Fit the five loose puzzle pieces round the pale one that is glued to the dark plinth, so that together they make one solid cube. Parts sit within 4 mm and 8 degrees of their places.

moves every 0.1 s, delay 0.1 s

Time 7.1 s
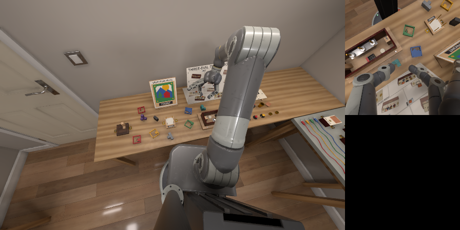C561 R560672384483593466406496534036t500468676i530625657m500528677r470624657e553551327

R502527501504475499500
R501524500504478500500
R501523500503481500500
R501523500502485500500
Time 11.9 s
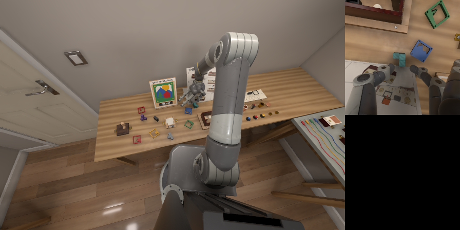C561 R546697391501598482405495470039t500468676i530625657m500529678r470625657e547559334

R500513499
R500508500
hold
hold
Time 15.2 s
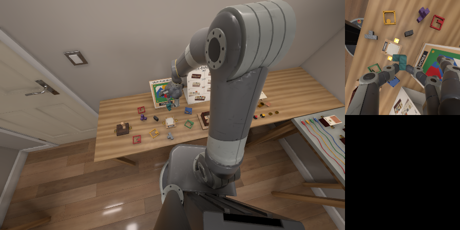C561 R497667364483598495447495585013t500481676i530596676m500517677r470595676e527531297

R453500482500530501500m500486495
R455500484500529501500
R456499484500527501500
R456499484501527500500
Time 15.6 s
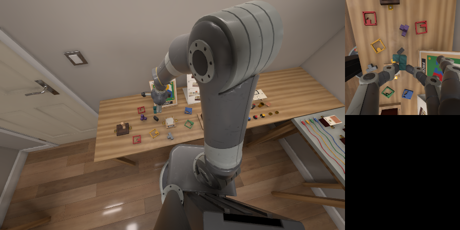C561 R473667355483598504497496600013t500481676i530595676m500517678r470595676e519530291

R457500485501527500500
R456500484500527500500
R455500484500527500500
R454500484501528501500t500508497m500487495
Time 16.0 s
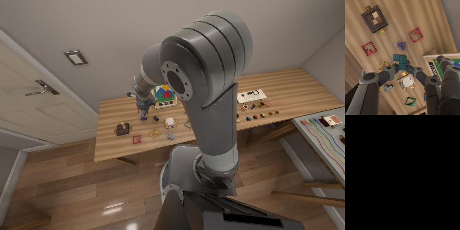C561 R456667350486598510533495594013t500481676i530595676m500517678r470595676e508532285

R453500483501529501500
R451499483500530500500e460515477
R451500484500530500500
R454502484501527500500
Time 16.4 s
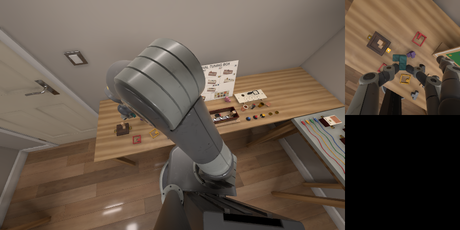C561 R432667341492598516574495567013t500481676i530595676m500517678r470595676e492537277

R460504486501524500500
R463507487500521501500
R466512488500517501500
R471518490500512500500
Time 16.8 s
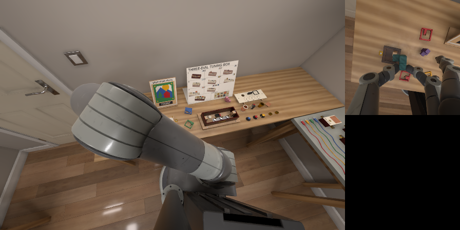C561 R413669335499598518594495534013t500481676i530595676m500517678r470595676e477547269

R478522493500507500500
R486523496501503501500
R493520498501501501500
R498514499
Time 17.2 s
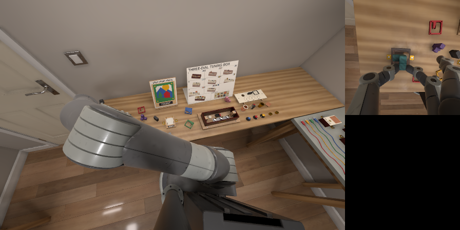C561 R403678332502598518598494521013t500481676i530595676m500517678r470595676e467557267

R500508500
R501503500
hold
hold
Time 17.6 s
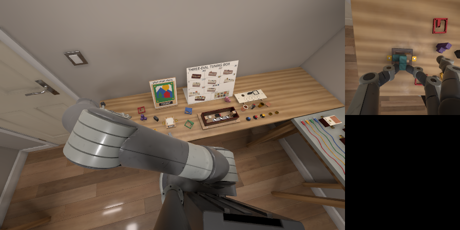C561 R402683331502598518598495521013t500481676i530595676m500517678r470595676e465559267

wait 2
R501501500
R502504500501500500500
R501508500
R500510500501500501500
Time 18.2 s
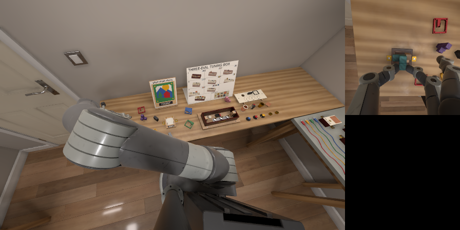C561 R403684331501598519598495521013t500481676i530595676m500517678r470595676e465559267

R500512501
R501515500
R500516500
R500516500
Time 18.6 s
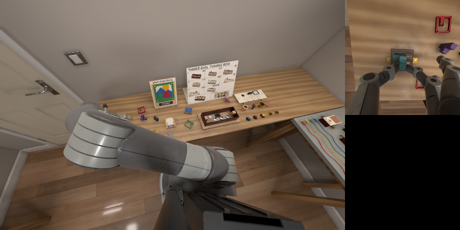C561 R403689332501598520598495521013t500481676i530595676m500517678r470595676e463562268

R501514500
R502512499
R501509499
R501506500
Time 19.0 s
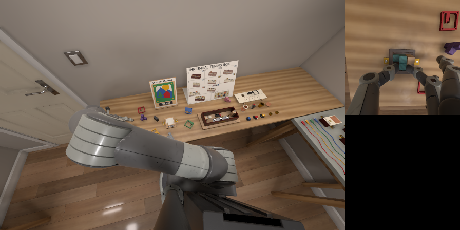C561 R403695332501598520598495521013t500481676i530595676m500517678r470595676e461565268

R501505500
R500504500
R500503500
R500502501
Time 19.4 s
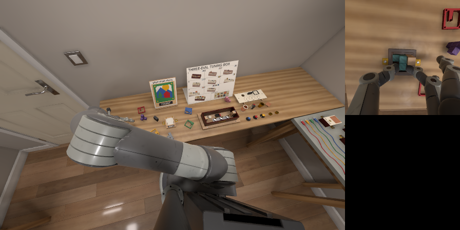C561 R403698331501598520598495521013t500481676i530595676m500517678r470595676e460566269

hold
R500501500
hold
hold
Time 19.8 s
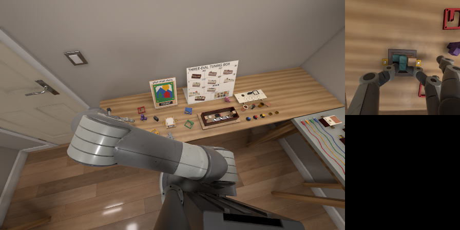C561 R403699332501598520598495521013t500481676i530595676m500517678r470595676e459567269

Rt500506498m500489496
Rt500502499m500496499
Rt500499500m500501500
Rt500498500m500502500
Rt500497500m500503500
R500500500
R500495500
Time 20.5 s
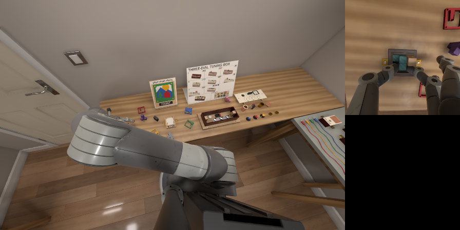C561 R403699332501598520598495521019t500478676i530595676m500520678r470595676e459567269

R500490500t500499500i500514493m500501500r500514492
R500484500t500499500i500520489m500501500r500517491
R500481500i500522486r500517490
R501478500i500515489r500516489
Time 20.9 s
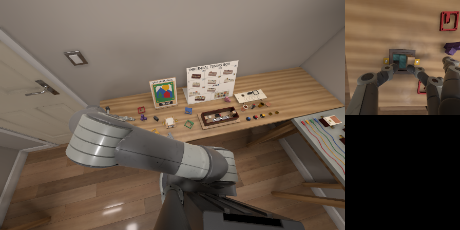C561 R403694332500598520598495521022t500476676i530610668m500521678r470609669e461565268

R503476501i500510492r500512491
R512471503i500506495r500509492
R523467507501501499500i500504497
R538471513
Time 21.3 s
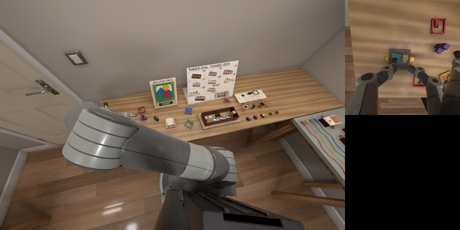C561 R407682333500598520598495521022t500476676i530623658m500522678r470622659e466558267

R550480516500502500500
R558490519500503500500r500501499
R560496519501503500500
R560499519501503499500
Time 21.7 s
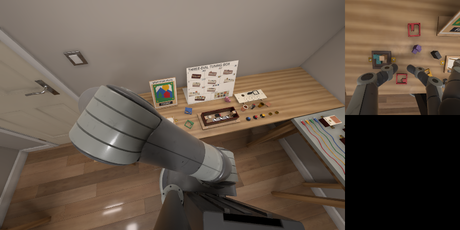C561 R429675340501598521598496517022t500476676i530625657m500522678r470624657e478546268

R560500519501503499500
R561500520501503499500
R561500520501503500500
R560500519501503500500
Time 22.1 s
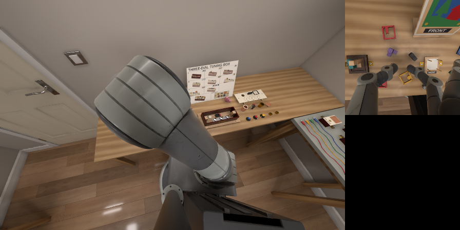C561 R456675349501597523599495513022t500476676i530625657m500522678r470624657e490538272

R560500519501504499500
R560500519501504499500
R559500519501503499500
R560499520501503500500
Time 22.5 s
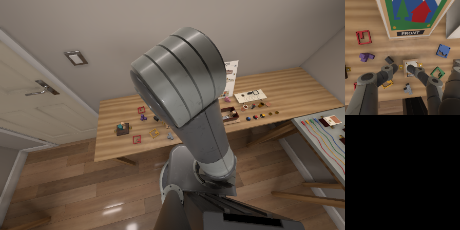C561 R483675357503597524600495508022t500476676i530625657m500522678r470624657e501533278

R560500520501503500500
R560500519501503499500
R559500519501503499500
R558500519501503500500
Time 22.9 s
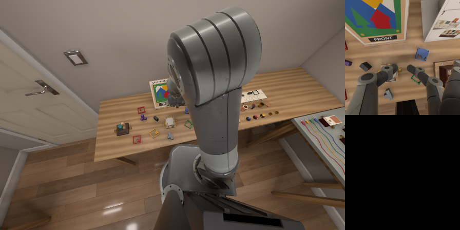C561 R507675365503597525600495505022t500476676i530625657m500522678r470624657e512531286

R557500518501503500500
R557500518502503499500
R557500519502503499500
R557500519501503500500
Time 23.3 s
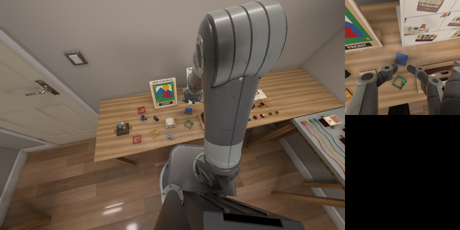C561 R536675374505596527600495500022t500476676i530625657m500522678r470624657e523531294

R557500518501503500500
R558500518501503500500
R559499519501503500500
R560500519501503500500
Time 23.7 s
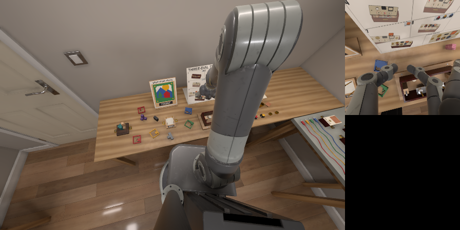C561 R562675382506596527600495495022t500476676i530625657m500522678r470624657e534533302

R560500519502504499500
R560500519502504499500
R559500519502503500500
R559503519501502500500
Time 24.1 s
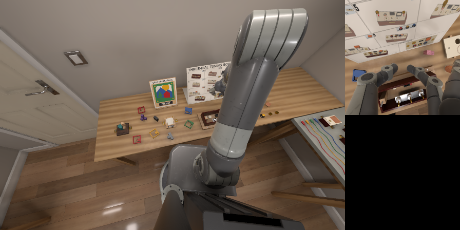C561 R589675391507596528599495490022t500476676i530625657m500522678r470624657e546538310

R556508518501502499500
R546515515501502499500
R535522511
R524525507502501500500
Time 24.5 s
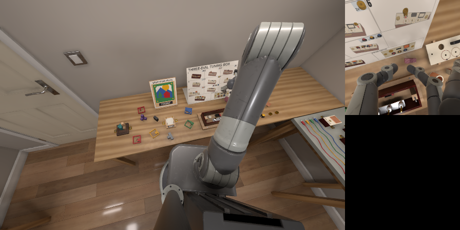C561 R611680398508595529599495488022t500476676i530625657m500522678r470624657e559546319

R513524504
R504518502
R500512500
R499506500
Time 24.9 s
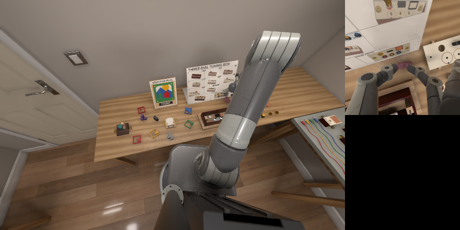C561 R617689399508595530599496487022t500476676i530625657m500522678r470624657e567553325

hold
hold
R499500500
hold
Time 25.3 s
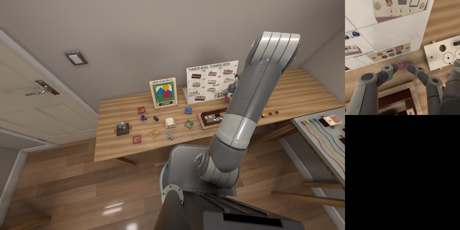C561 R617690399508595530599496487022t500476676i530625657m500522678r470624657e568554325

hold
Rt500498500m500502500
R500501500t500492500m500508500
R499504499
R498508499500499499500
R497512499
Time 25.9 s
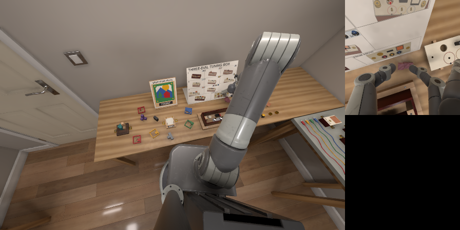C561 R616692399508595530599495487035t500470676i530625657m500528678r470624657e568554325

R497515499
R499512500
R500508500
hold
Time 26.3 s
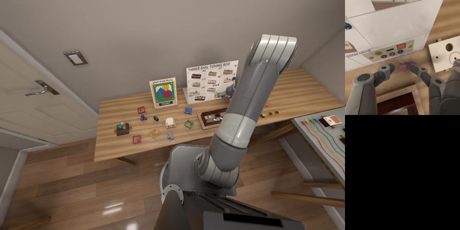C561 R616697399509595530599495488038t500468676i530625657m500530678r470624657e569557327

hold
hold
R500500500t500508500m500492500
Rt500512500m500488500
Rt500512500m500488500
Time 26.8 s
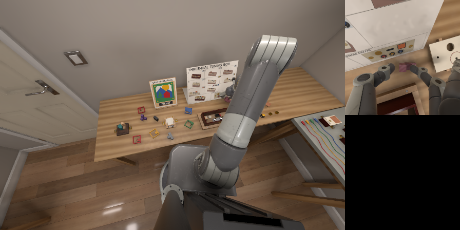C561 R615698399509595530599495488038t500468676i530625657m500529678r470624657e570557327

Rt500505499i500499501m500493498r500499501
Rt500503500i500500499m500497500r500501500
Rt500504499i500499500m500494498r500499501
Rt500510497i500497503m500485495r500494505
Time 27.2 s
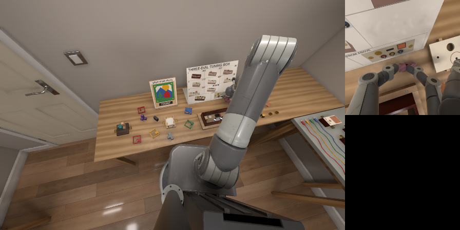C561 R615698399509595530599495488016t500479676i530624658m500518678r470625657e570557327

Rt500515494i500495504m500477490r500493506
R500497500t500513494i500493505m500480491r500492506
R500492500t500512496i500492506m500482493r500492506
R500484500t500510496i500492506m500484493r500492506
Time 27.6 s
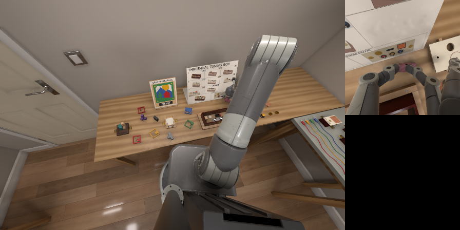C561 R615697399509595530599495488013t500481675i530616664m500517678r470618662e570557327

R500476500t500510497i500492505m500484494r500492505
R500465499499499500500t500509497i500493504m500485495r500492505
R499455498499498500500i500495503m500486495r500492505
R496450492500493500500i500494503r500492505
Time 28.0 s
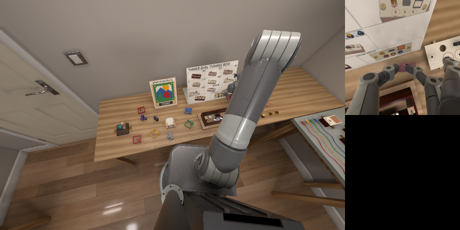C561 R615689399509595530599495488013t500480676i530607670m500517678r470609669e565552323

R491452481500486500500t500508497i500494503m500488495r500492504
R480465475499478500500t500507498m500489496r500493503
R463484475499470501500i500495502r500494503
R451498479499466501500m500490496
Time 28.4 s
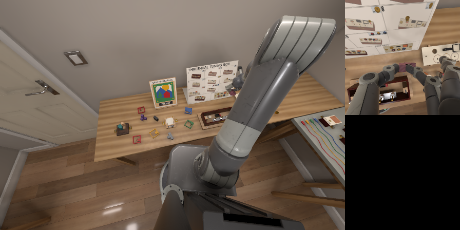C561 R610667392503595532599494509014t500480676i530600674m500517678r470598675e562539310

R448501482499464501500i500496502
R447500485499464501500t500506498m500491497
R447500486499464501500
R447501487499463501500m500491497
